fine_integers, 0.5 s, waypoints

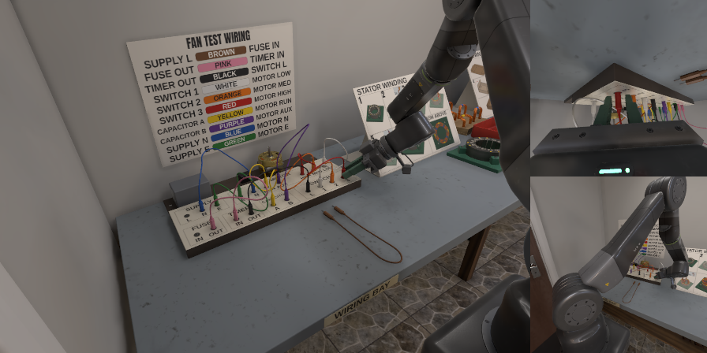R 634 -143 872, 55 55 -63, -71 70 -1, 24. Base. Camera 29 431 1335, 78 -38 -49, -48 -88 -9
63392,-14289,87161,-8853,21132,4092,2364,0,0,0

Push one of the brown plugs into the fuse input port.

63453,-14365,91109,-8895,21223,4054,2364,20,-68,-3
